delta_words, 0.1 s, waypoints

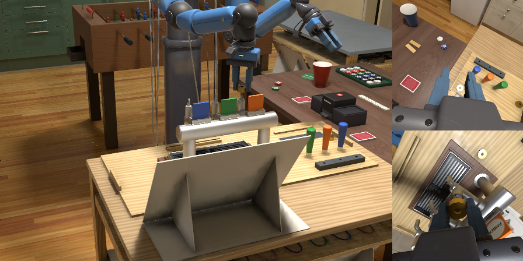R 149 555 1574, 0 100 0, 94 0 -35, 30. L 500 496 1844, 54 64 -55, -71 0 -70, 28. Base. Camera 838, 0 41 91, 100 -1 0

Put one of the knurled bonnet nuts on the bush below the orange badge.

R down 4 cw 1 close 30 L near 1 B500500500
